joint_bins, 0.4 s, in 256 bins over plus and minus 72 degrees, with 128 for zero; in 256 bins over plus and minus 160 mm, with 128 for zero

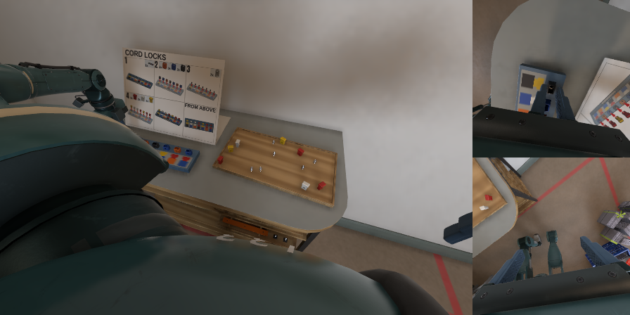R joints 98 50 -76 125 -74 103 -103, 343 -176 1032, 0 0 -100, 0 -100 0, 110. L joints 61 99 -91 65 108 -66 -104, 229 723 819, 0 0 -100, 91 40 0, 19. Torso joints 355. Base. Head 40 48. Camera 90 50 1281, 52 43 -74, 64 -77 0

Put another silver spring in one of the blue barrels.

128 128 128 128 128 128 128 255 129 133 136 136 122 120 134 43 128 128 128 128 128 128
